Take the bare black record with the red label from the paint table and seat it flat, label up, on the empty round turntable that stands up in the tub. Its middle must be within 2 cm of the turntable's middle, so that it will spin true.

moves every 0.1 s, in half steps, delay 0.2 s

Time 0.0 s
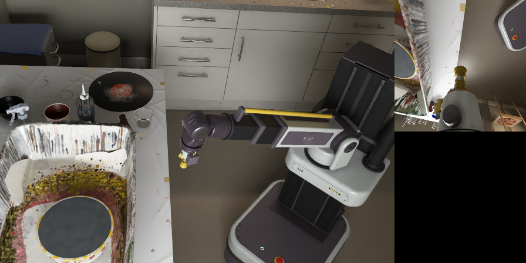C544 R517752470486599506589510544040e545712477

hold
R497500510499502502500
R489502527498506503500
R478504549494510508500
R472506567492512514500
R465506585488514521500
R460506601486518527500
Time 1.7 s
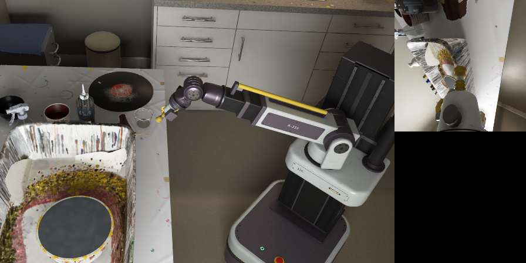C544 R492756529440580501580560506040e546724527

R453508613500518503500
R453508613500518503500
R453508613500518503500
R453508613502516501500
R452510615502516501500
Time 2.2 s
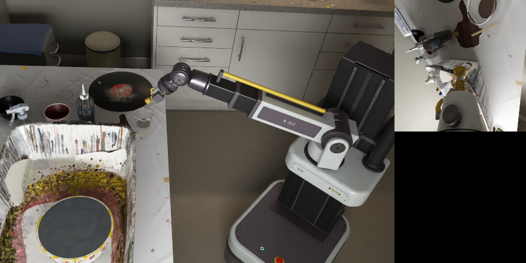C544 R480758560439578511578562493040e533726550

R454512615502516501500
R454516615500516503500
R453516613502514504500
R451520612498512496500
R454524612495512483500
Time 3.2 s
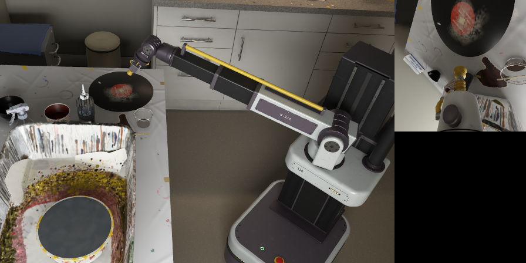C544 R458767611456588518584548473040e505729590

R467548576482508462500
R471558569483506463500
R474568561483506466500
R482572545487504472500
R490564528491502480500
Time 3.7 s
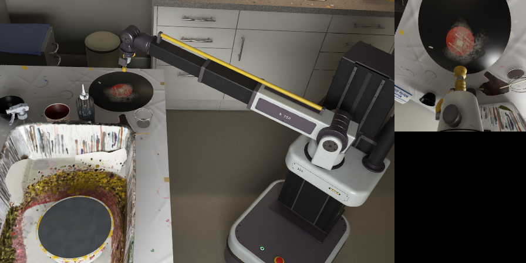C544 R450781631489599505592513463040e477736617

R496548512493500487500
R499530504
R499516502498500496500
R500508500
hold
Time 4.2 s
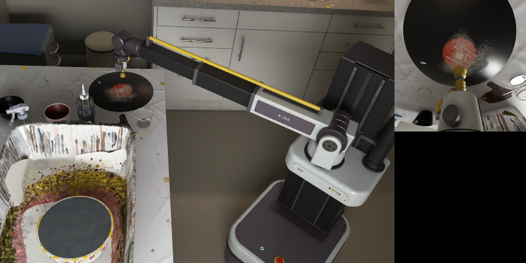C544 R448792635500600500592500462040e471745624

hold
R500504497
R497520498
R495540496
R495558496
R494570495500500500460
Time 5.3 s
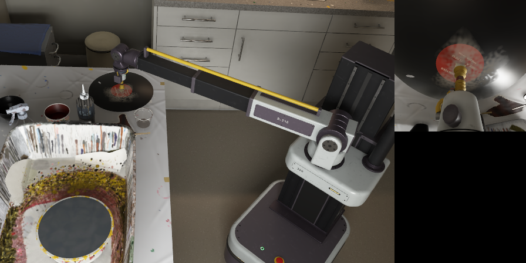C544 R447809634500600500592500462000e469760623

R500508500
R500496500
R500480500
R500454500
R502430501
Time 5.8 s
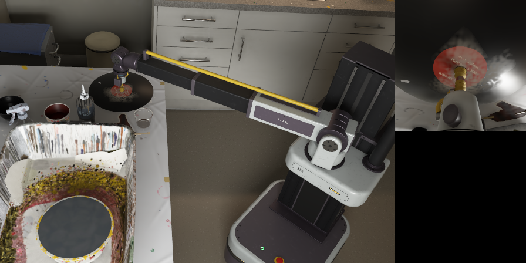C544 R447812634500600500592500462000e469763623

R500418500
R500418500
R500426500
R500446500
R500470500
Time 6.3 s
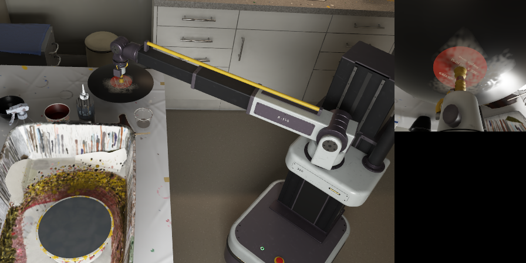C544 R447795634500600500592500462000e469746623

hold
R500498500
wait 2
R500482500
R500462500
R500438500
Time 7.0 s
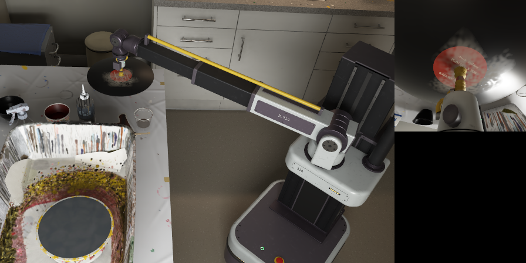C544 R447789634500600500592500462000e469742623

R501424498
R501410493
R500398484
R498390470500498500500
R497390456500494500500
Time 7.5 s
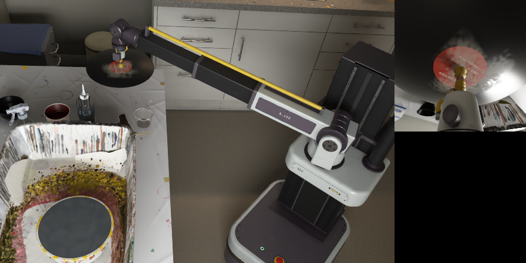C544 R447775633500600500592500462000e469729622

R496396438500492500500
R494408424500490500500
R493422407500490500500
R494436395500488500500
R493454387500488500500
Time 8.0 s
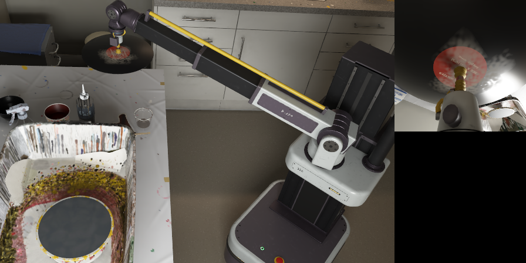C544 R446750622500600500594500466000e468707612

R491468383500486500500
R491478380500486500500
R492488378500484500500
R492494378499484502500
R492498376499484502500
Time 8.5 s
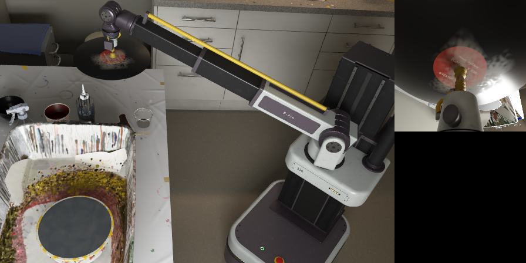C544 R444738592500600501597500477000e467697582

R492498378500484500500
R492498378498484499500
R491498377498484499500
R492500376500484500500
R491500377500484500500
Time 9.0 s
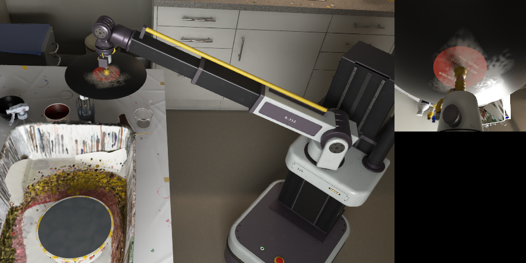C544 R442738565500600501599500490000e466697561

R492498378499484502500
R491498377499484502500
R493498377500484500500
R492500376500484500500
R492500378498484499500
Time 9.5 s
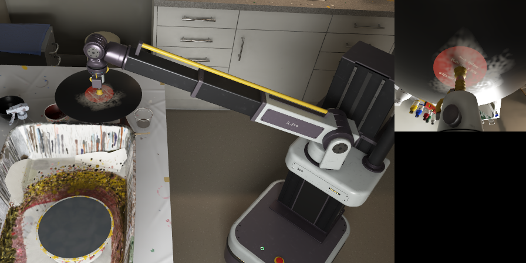C544 R440738535499600500600501503000e464697534

R491500377498484499500
R492498376500484500500
R491498377500486500500
R492498376500486500500
R491500377500484500500
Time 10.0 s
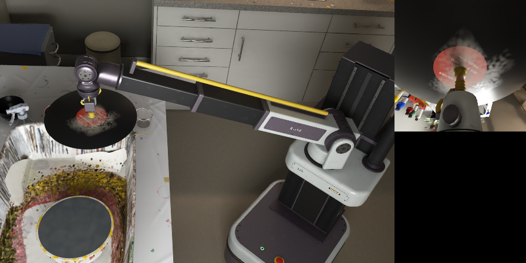C544 R438738505500600500599500517000e462697507

R492504378499484502500
R492506378499486502500
R491512377498486499500
R492518378498486499500
R493526381500486500500
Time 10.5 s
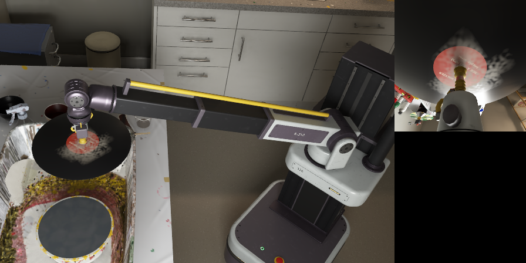C544 R436739472499600500595501530000e459698475

R493538384500486500500
R492550391500488500500
R492568404500490500500
R494584418500492500500
R496600441499494502500
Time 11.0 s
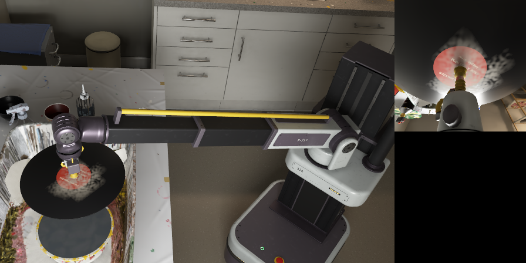C544 R434746446500600500592500540000e457704454

R498612465499496502500
R500610484
R501602496
R500588500
R502572501
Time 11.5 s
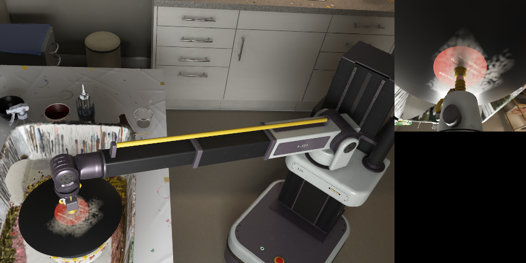C544 R434770433499600500590501544000e457726442

R500554500
R502542501
R499524502
R499512502
R499510502
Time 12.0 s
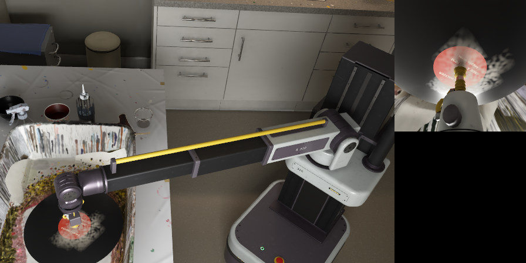C544 R434788433499600500590501544000e457741443

hold
R500510500
hold
hold
R500510500501500498530
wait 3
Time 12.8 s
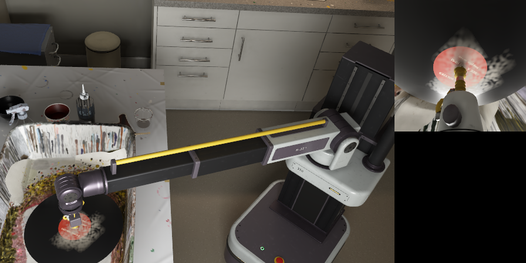C544 R434788433500600500590500544000e457742442

hold
hold
R499496502
R499482502
R500462500496500505500
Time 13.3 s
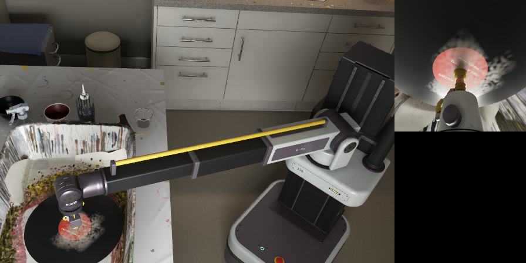C544 R434789433500600500590500544040e457743442

R500440500494500513500
R504422501488500524500
R506414502487500533500
R512412504486500537500
R521412509484500539500
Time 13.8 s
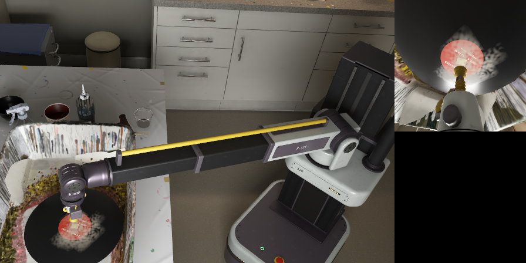C544 R434777433489599495589512544040e460733444

R533416513483500540500
R542420518483500540500
R551428520484500539500
R558436523486500537500
R557446525487500533500
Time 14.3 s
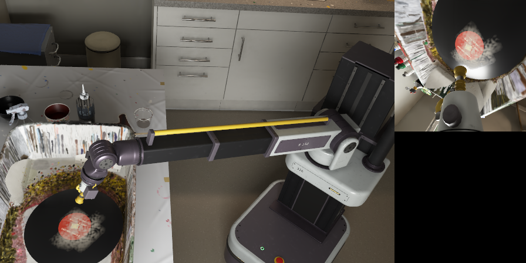C544 R442755437455587482578548539040e486718455

R549458522489500527500
R533474513492500517500
R516488505495500509500
hold
hold
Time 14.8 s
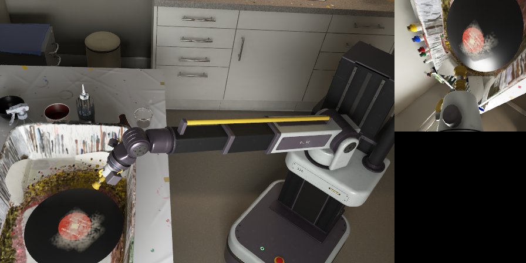C544 R452746441439575475567566534040e504715462

hold
hold
hold
hold
hold
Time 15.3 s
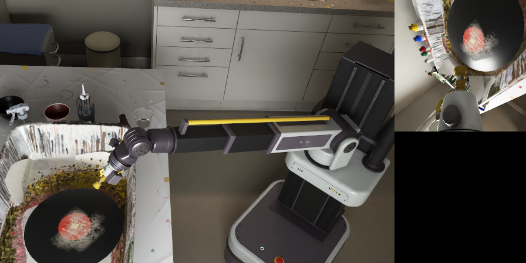C544 R452746441439575475567566534040e504715462

hold
hold
hold
hold
hold
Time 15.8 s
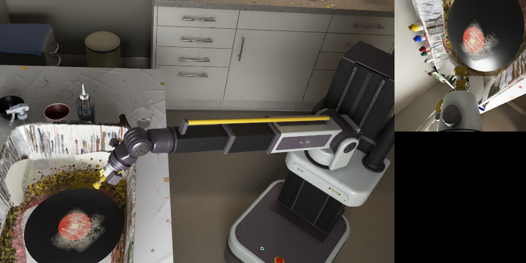C544 R452746441439575475567566534040e504715462

done
